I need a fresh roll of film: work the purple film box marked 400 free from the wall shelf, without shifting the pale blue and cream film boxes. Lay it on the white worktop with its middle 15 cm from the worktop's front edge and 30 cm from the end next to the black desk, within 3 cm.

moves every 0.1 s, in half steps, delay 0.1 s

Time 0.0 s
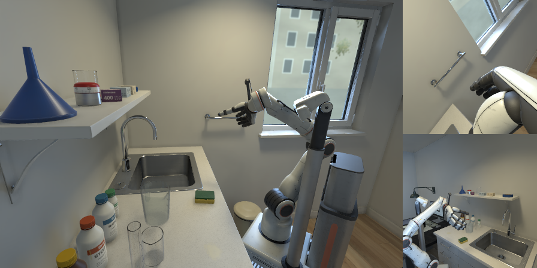C516 R542550512432542561572521566136t521485675i530648677m506649678r482650673l460647646e648576466

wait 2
Ri501500500m501500500r500485502l500497502
Ri503500500m502500500r501441491l502469509
Rm503500500r502417458l509424494
Ri502501500r503434425l510416453
Rr501474440l505452435
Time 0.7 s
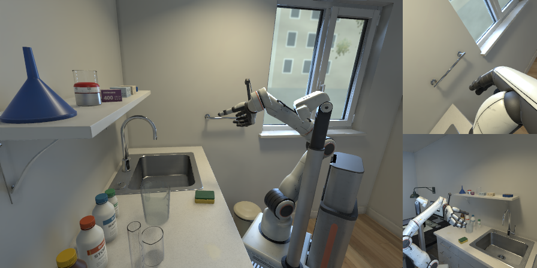C516 R542550512432542561572521566136t521485675i533648677m508649678r484570643l467583648e648576466

Rr501495474l502489452
R500500502r501500497l500501485
Rr501500497l501500497
R500498500r500501495l501500497
R500490500l501500497e500492500
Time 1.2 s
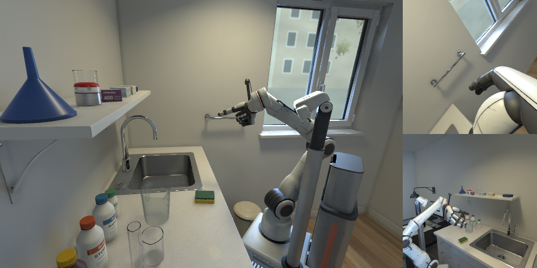C516 R542550512432542561572521566136t521484675i533648677m509649678r486557598l470555588e648576466

R500482502r500500497l500500498e500482500
R500476502l500501499e502472500
R500468500l500501499e502466500
R500458500e500460500
R500452500e496456500
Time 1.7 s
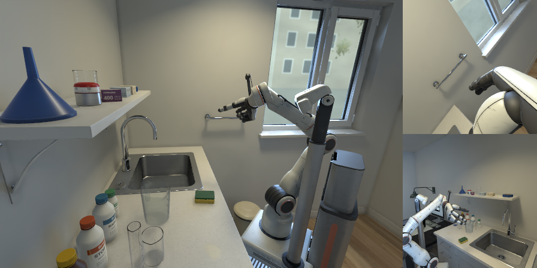C516 R542543512432542561572521566136t521484675i533648677m509649678r486557594l470555585e648570466

R500446502e494454497
R500452502e496456500
R500458500e500458500
R500458500e500458502
R500460502e502460500
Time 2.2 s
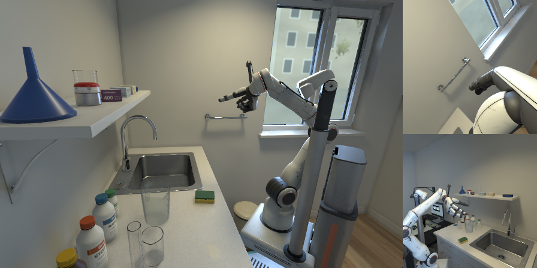C516 R542530512432542561572521566136t521484675i533648677m509649678r486557594l470556585e647558466

R500460502e502460500
R500458500e500460500
R500458500e500460500
R500462502e502462500
R500460502e500460500
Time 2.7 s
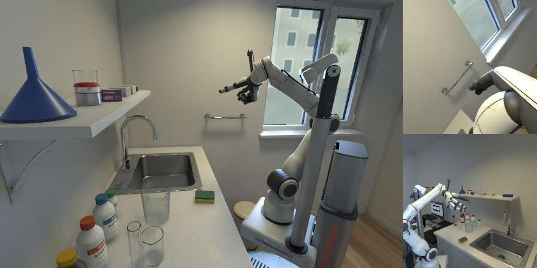C516 R542519512432542561572521566136t521484675i533648677m509649678r486557594l470556585e647547466

R500460500e500460500
R500460500e502460500
R500460502e500460500
R500460502e500460500
R500462502e502460500
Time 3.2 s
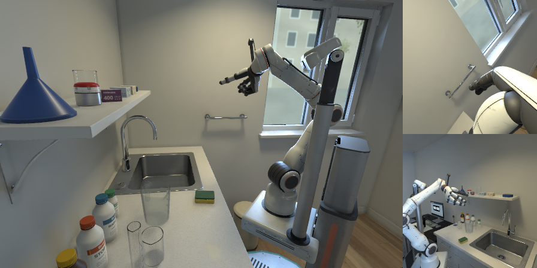C516 R542508512432542561572521566136t521484675i533648677m509649678r486557594l470556585e647536466

R500460502e502458500
R500458500e500458500
R500458500e500460500
R500460502e500460500
R500458502e500458500
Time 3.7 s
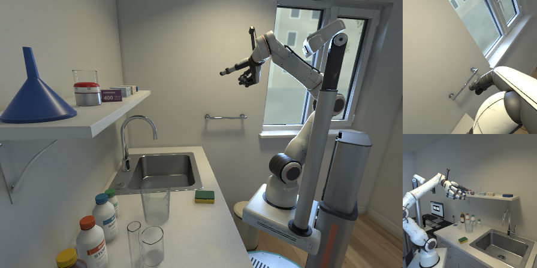C516 R542497512432542561572521566136t521484675i533648677m509649678r486557594l470556585e647525466

R500458500e500458500
R500458500e500460500
R500460502e502460500
R500462502e502460500
R500462502e502460500
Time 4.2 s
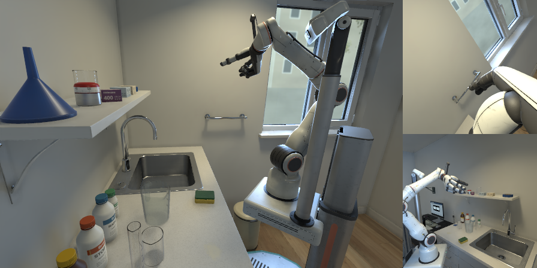C516 R542485512432542561572521566136t521484675i533648677m509649678r486557594l470556585e647514466

R500466500e504462500
R500474500e506468503
R500484502e504480500
R500492502
hold
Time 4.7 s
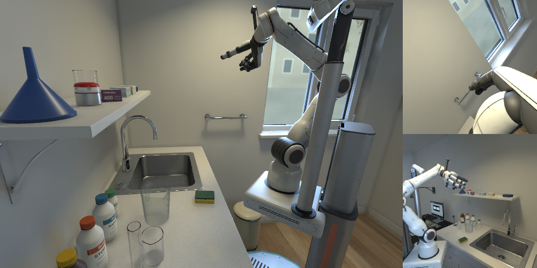C516 R542479512432542561572521566136t521484675i533648677m509649678r486557594l470556585e648504466

hold
hold
R480500478502492496500t500504501i500495501m500496500
R459500453503482490500t500510502i500490501m500490500
R440500437505476487500t500511501i501490500m500488500
R433500428506472485500t500512500m500488500
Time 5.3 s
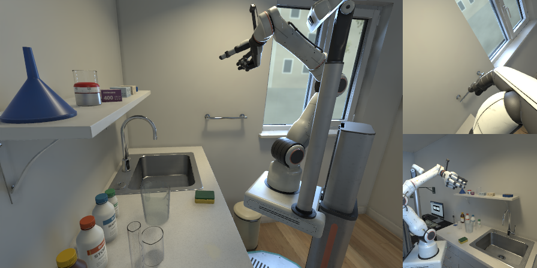C516 R538479507430544557569518571131t522489677i533640680m509644678r486557594l470556585e645503470

R430500422506468485500t500510500i500493499m500488500
R430500422506466485500t500511500i500490500m500488500
R430500422506466485500t500511500i500489500m500488500
R430500422508466483500t500510500i500489500m500488500
R430500424508464483500t500510500i500489500m500488500
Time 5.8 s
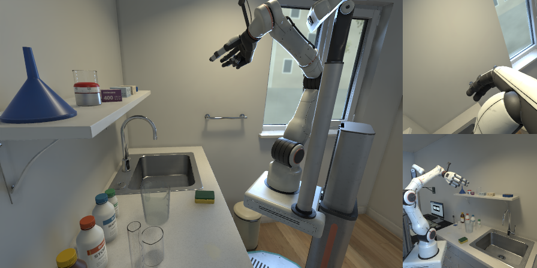C516 R519479485424552539548504587095t522508677i534625678m509624678r486557594l470556585e633499474

R430500422506464485500t500509500i500489500m500495500
R430498422506464485500t500508500i500495500m500495500
R432498424506464485500t500502500i500496500
R430498424506464485500t500503500
R430498424506466485500i500497500m500498500
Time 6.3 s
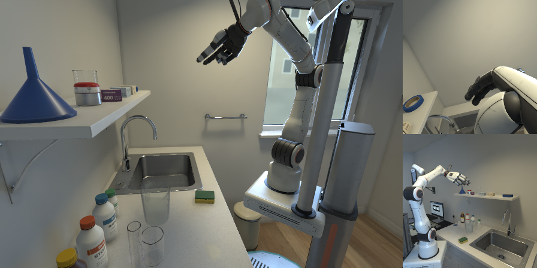C516 R500480463425563519519492598069t522521677i534612678m509611678r486557594l470556585e620495468

R430498422508466485500t500511499i500494499m500495499r500500497l501500497
R428500422507464487500t500501500i500500499m501500500r500499500l501500500
R426500422505464487500i500502500m500502500r500500501l500500501
R426500424505466487500
R426502426505468487500
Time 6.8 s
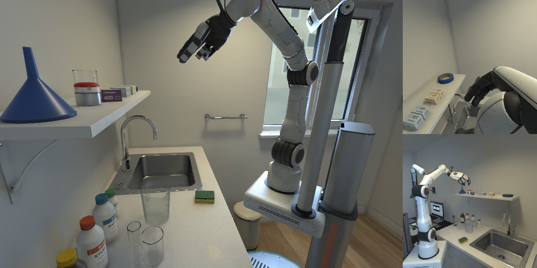C516 R480482440433575502487486598063t522525677i534609678m509609678r486557593l470555584e606492458

R422506425505466487500t500499500
R419510429505468487500
R416516437504470486500
R413528448503472488500
R412540462503476492500
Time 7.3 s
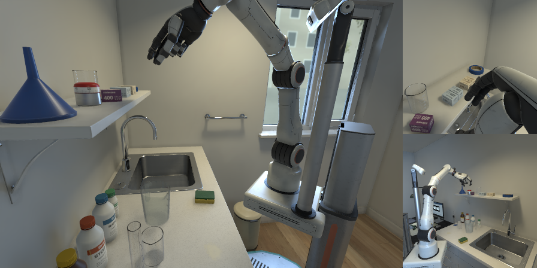C516 R459485419448585489457485589066t521523677i534610678m509611678r486557594l469556585e584495445

R418546473502482496500
R428548480500488498500
R445540486500492500500
R463528490
R482512496
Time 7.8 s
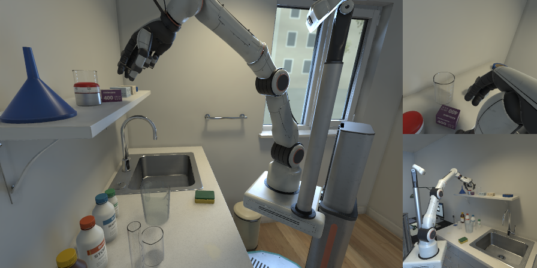C516 R439498411456589484443486581066t521523677i534610678m509611678r486557594l469556585e568502438

hold
hold
hold
hold
hold
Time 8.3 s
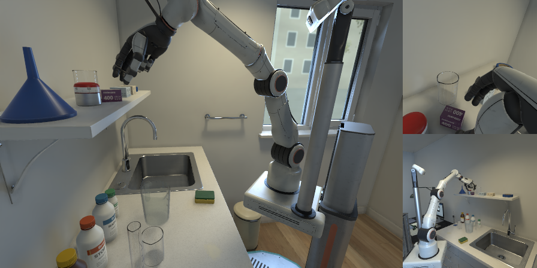C516 R436500410455588484443486581066t521523677i534610678m509611678r486557594l469556585e567503438

R504498502
R506496503
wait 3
R502500502t500503500i500497500m500497500
R498502502t500505500i500498500m500498500
R496504502t501517497i499492499m500493498r500500497l501500497
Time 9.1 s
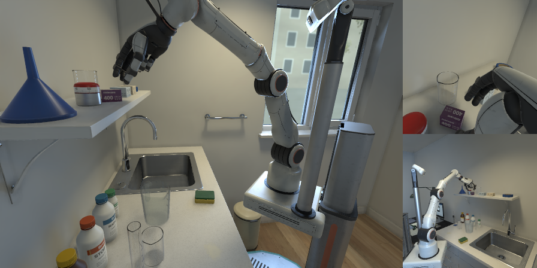C516 R436500410455588484443486581064t521524677i534609678m509610678r486557594l469556585e567503438

R494506501t500502500i500499500m500499500r500500499l501500500
R496506502t500496500i501500500m500499500r500500501
R496506502i501502500m500501501
R494506501
R494506501
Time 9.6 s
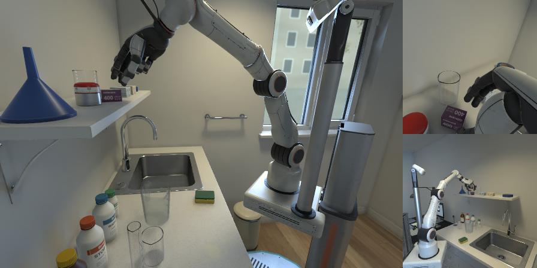C516 R434502410455588484443486581057t522528676i534606678m509606677r486557594l470556585e566503438

R494506501
R496506502
R496506502
R496506502
R498506502
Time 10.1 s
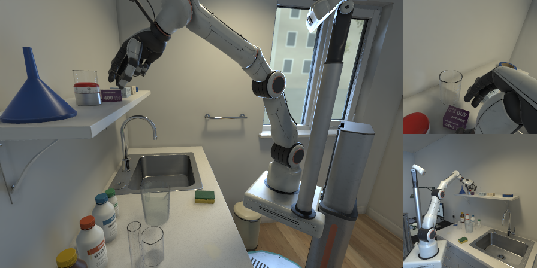C516 R432504410455588484443486581058t522527676i534606678m509606678r486557594l470556585e565504437

R498508502
R498508500
R498508500
R498508500
R498506500
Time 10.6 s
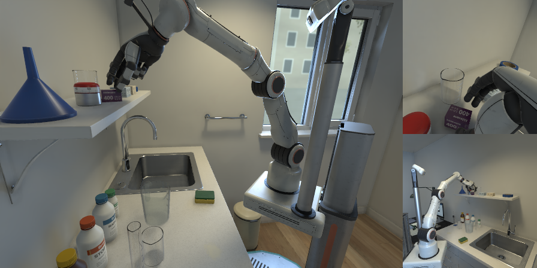C516 R430507410455588484443486581058t522527676i534606678m509606678r486557594l470556585e565504437

R498508500
R498508500
R498508500
R498508500
R498508500
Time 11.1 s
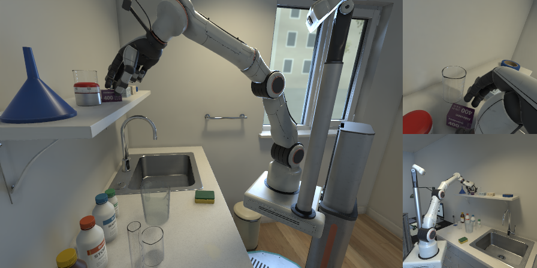C516 R429509409455588484443486581058t522527676i534606678m509606678r486557594l470556585e564504437

R498508502
R498508502
hold
R502500500
hold
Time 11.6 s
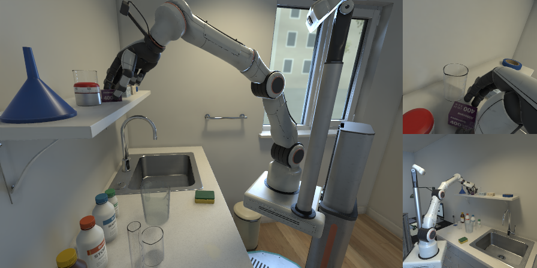C516 R428512409455588484443486581058t522527676i534606678m509606678r486557594l470556585e564504437

hold
Rt500501500m500499500
Rt500507500i500494500m500494500
Rt500512500i500489500m500489500
Rt500511500i500489500m500488500
Rt500509500i500489500m500489500
Rt500499500i499500500m501500500r500500499
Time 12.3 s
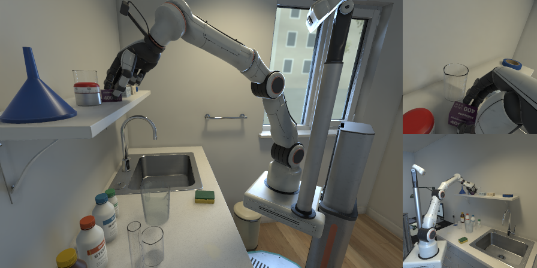C516 R428512409455588484443486581037t522537676i534596678m509596678r486557594l470556585e564504437

Rt500503499i499501500m500501499r500500497l500500498
Rt500508498i499499499m500499498r500500496l501500496
Rr500500496
Rt500508499i500495499m500495499r500500496l501501496
Rr500500496l501501496
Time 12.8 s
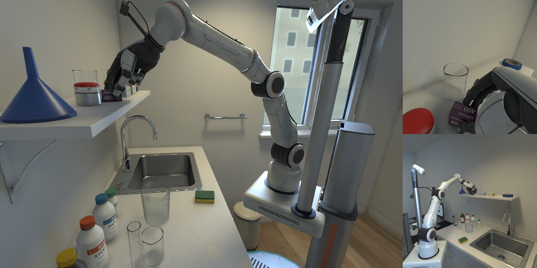C516 R428512409455588484443486581035t522539676i533595678m509595677r486557590l470556581e564504437

Rr500501496
Rt501509498i499495499m500495499r500501496l500501497
Rr500501496l500501497
R511486505
R525470509r499501497l500501497
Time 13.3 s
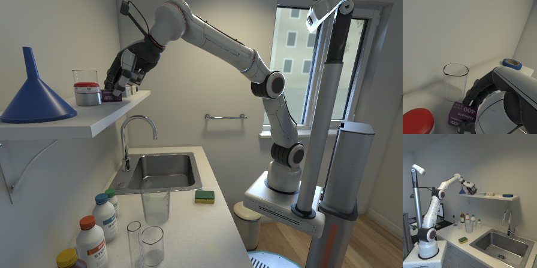C516 R428512409455588484443486581034t522539676i534594678m509594678r486558584l470558575e564504437

R545448515
R560434519r499502498l500501498
R575432516
R587440512500502500500
R598464503r500502499
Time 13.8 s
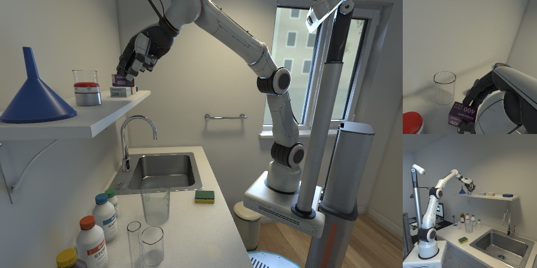C516 R440498413455588484443486581034t522539676i534594678m509594678r486559580l469559572e572500440

R603492493500504498500
R598530489500506498500
R582562487
R566586489500504498500
R555594494
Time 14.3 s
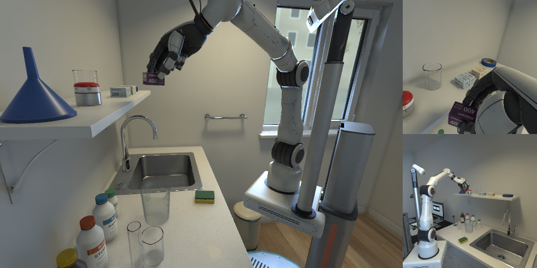C516 R465500411453587485446485583034t522539676i534594678m509594678r486561580l469559572e594493450

R547598495500502496500
R543600495500502496500
R539602494500504496500
R539600496
R537598496498502498500
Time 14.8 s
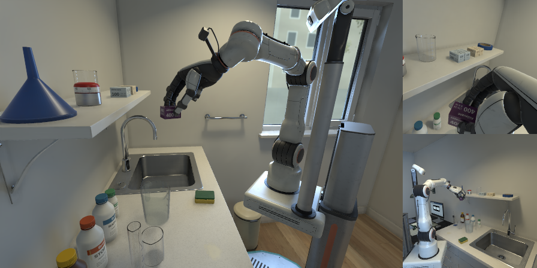C516 R478527409453587487449485585034t522539676i534594678m509594678r486561580l469559572e606492459

R537598496498502498500
R537600496500502498500
R539602496500502498500
R539602496500502498500
R537600496500502498500
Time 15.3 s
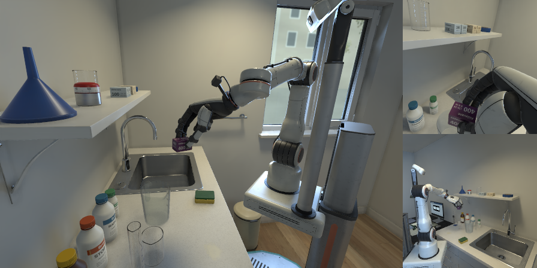C516 R488555407453587488451486586034t522539676i534594678m509594678r486561580l469559572e609493463

R535598496500502498500
R537600496
R535602496498502498500
R530602497
R524602499500502498500
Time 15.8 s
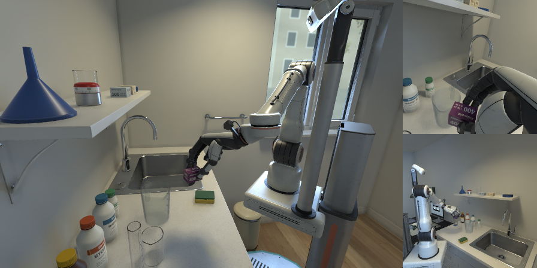C516 R497584405452587489453485587034t522539676i534594678m509594678r486561580l469559572e606492460

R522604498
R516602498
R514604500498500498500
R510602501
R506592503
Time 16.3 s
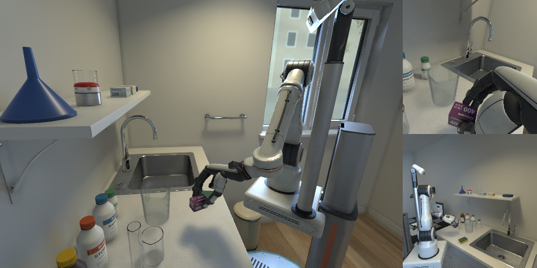C516 R502613405453587490454486588034t522539676i534594678m509594678r486561580l469559572e596493446

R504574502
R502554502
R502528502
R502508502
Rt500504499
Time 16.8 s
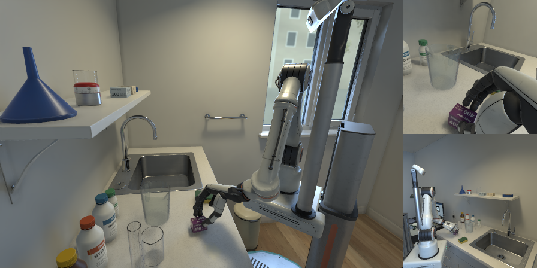C516 R503631405453587489454486588027t522543676i533591677m509592677r486561580l469559572e587497433

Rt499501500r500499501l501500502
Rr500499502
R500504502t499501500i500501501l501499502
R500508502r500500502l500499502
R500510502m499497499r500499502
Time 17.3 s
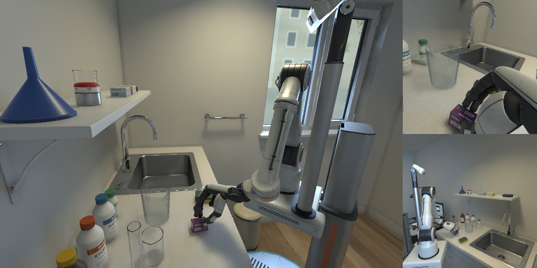C516 R503632405453588489454486588027t522543676i533590677m509593678r486560582l470559574e587497433

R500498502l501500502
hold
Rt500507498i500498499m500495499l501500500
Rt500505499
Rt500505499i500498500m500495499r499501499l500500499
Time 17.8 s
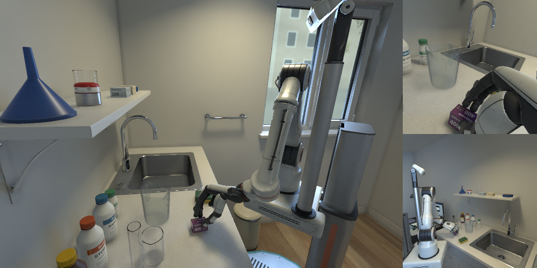C516 R503632405453588489454486588027t522543676i533590677m509593677r486559584l470558576e587498433

Rt499505499r499501498l500501498
Rt499506499i500499500
Rt500502499m500498499l501500500
Rt500499500i500501500m500501500r501499501l500499501
R500498502t500498500i500502500
R500496502t500498500i500503500m500502500r500500501
R502496502t500497500i500503500m500503500
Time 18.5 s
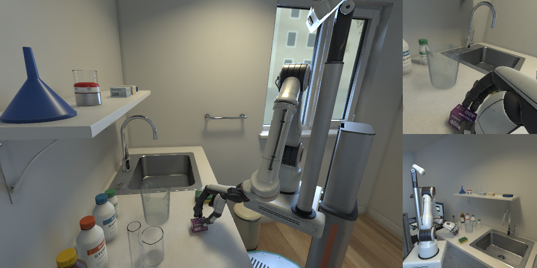C516 R503632405453588489454486588028t523542676i533590677m509594678r486559583l469558575e587497433

R502496502t500496500i500505500m500504500
R504486502t499490500i500511500m500509500r500498504l501498503
R506474503t499485501i501516501m500513500r500497505l501498506
R512458503t499482501i501518501m500516500r500497505l501500505
R515446506t500481500i500518500m500516500r500500503l500501504
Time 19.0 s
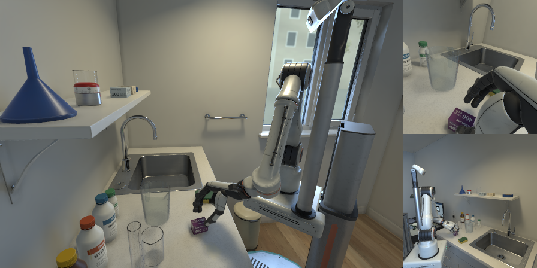C516 R504628405453588489454486588057t522528676i534606678m509607678r486557588l469556580e589496435

R523434509t500487500i500512500m500511500r500500503l500500502
R533426510r500500503l500500502
R537426510r500500503
R537430510r500501502l501499502
R533442510l501499501
